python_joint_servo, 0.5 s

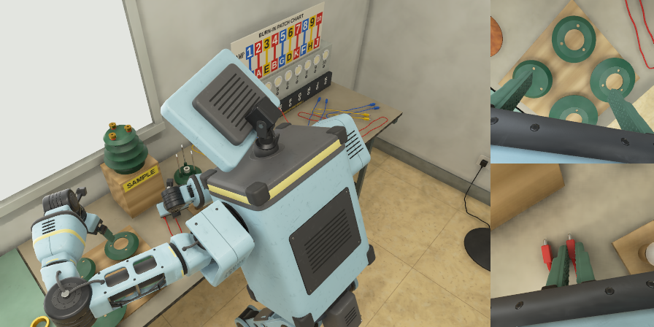R joints 74 -16 -74 68 13 -98 89, 495 131 18, 48 -15 -86, -29 -96 1, 11. L joints 134 83 -106 109 101 -81 -33, 440 434 207, 12 -20 -97, -85 -53 1, 110. Torso joints 426. Base. Camera -432 550 1163, 55 -49 -68, -68 -73 -3
right.servo_j([1.291, -0.285, -1.300, 1.190, 0.226, -1.704, 1.548])
right.gripper.move(0.011)
left.servo_j([2.339, 1.454, -1.849, 1.894, 1.764, -1.420, -0.577])
left.gripper.move(0.110)
torso.move(0.426)
base.move(0.000, 0.000, 0.000)

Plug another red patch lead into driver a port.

right.servo_j([1.462, -0.251, -1.244, 1.436, 0.307, -1.881, 1.428])
right.gripper.move(0.000)
left.servo_j([2.342, 1.454, -1.848, 1.894, 1.765, -1.422, -0.577])
